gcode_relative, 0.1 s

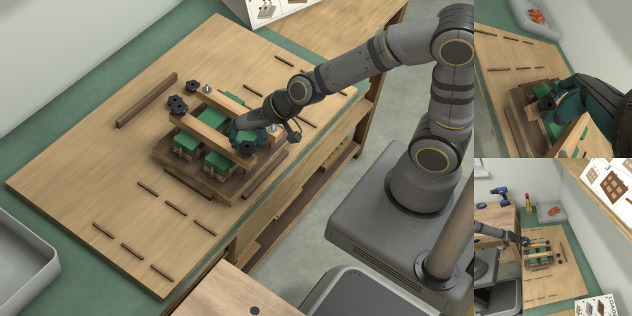R 406 156 151, 0 0 -100, 89 46 0, 27, tips 12 18 104, 18 58 105, 5 59 105. Base. Camera -111 1003 1326, 34 -53 -78, -80 -60 6

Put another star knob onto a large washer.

G91 G1 X0.0 Y0.0 Z0.0 A0.0 B0.0 C-1.6 S12.7
